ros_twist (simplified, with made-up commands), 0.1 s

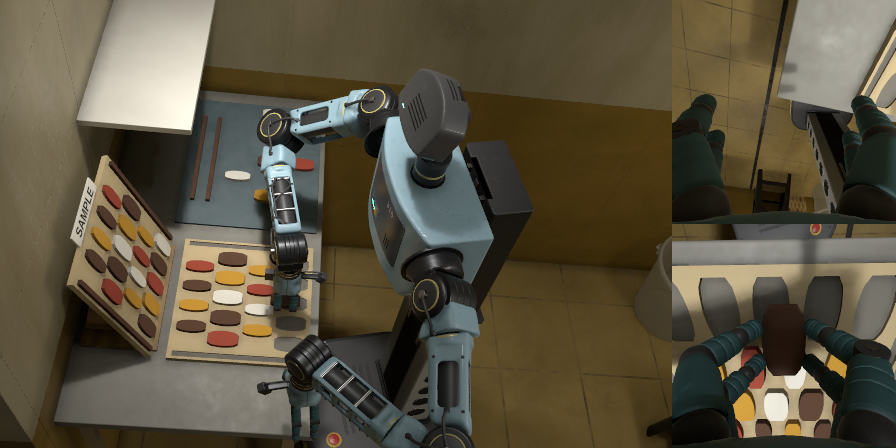R 295 -43 61, -1 -1 -100, 22 98 -1, 33, tips 18 -25 130, 19 24 131, -19 24 131, -19 -25 131. L 322 272 171, 0 0 -100, 0 -100 0, 112, tips 19 66 131, 19 -66 131, -19 -66 131, -19 66 131. Base. Camera 524 830 1628, -20 -55 -81, -97 20 11

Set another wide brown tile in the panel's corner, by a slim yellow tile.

right_twist: {linear: {x: 0.007, y: 0.204, z: -0.027}, angular: {x: 0.00, y: 0.00, z: 0.00}}
right_gripper: {position: 0.018}
right_thumb: {thumb_x: 0.000, thumb_y: 0.000, thumb_z: 0.000}
right_index: {index_x: 0.000, index_y: 0.000, index_z: 0.000}
right_middle: {middle_x: 0.000, middle_y: 0.000, middle_z: 0.000}
right_ring: {ring_x: 0.000, ring_y: 0.000, ring_z: 0.000}
left_twist: {linear: {x: 0.000, y: 0.000, z: 0.000}, angular: {x: 0.00, y: 0.00, z: 0.00}}
left_gripper: {position: 0.112}
left_thumb: {thumb_x: 0.000, thumb_y: 0.000, thumb_z: 0.000}
left_index: {index_x: 0.000, index_y: 0.000, index_z: 0.000}
left_middle: {middle_x: 0.000, middle_y: 0.000, middle_z: 0.000}
left_ring: {ring_x: 0.000, ring_y: 0.000, ring_z: 0.000}
cmd_vel: {linear: {x: 0.000, y: 0.000}, angular: {z: 0.00}}
